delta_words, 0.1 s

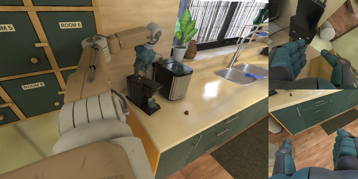R 686 490 -123, 8 68 73, 100 -1 -9, 156, tips 0 -96 181, 43 93 184, 14 93 184, -14 93 184, -43 93 184. L 29 341 736, -28 93 22, -38 10 -92, 54, tips 0 41 180, 43 -39 183, 14 -39 183, -14 -39 183, -43 -39 183. Camera 700, 0 57 82, 100 0 0

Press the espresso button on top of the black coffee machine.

done
